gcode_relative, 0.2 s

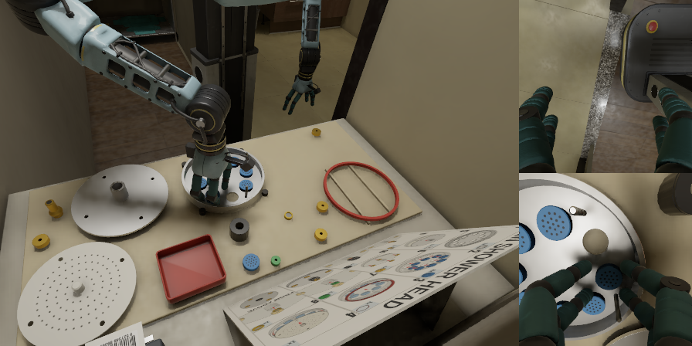R 359 -323 835, 0 0 -100, 60 -80 0, 30, tips 19 -22 131, 19 24 131, -19 24 131, -19 -23 131. L -1 310 639, 0 0 -100, 0 -100 0, 112, tips 19 66 131, 19 -66 131, -19 -66 131, -19 66 131. Base. Camera 743 -527 1358, -52 45 -73, 59 80 8

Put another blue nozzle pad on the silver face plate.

T1 G91 G1 X-0.3 Y-0.6 Z6.3 A0.0 B0.0 C0.0 S31.6
T1 M100 (thumb) 0.0 -1.9 0.0
T1 M100 (index) 0.0 1.1 0.0
T1 M100 (middle) 0.0 1.3 0.1
T1 M100 (ring) 0.0 -1.6 -0.1
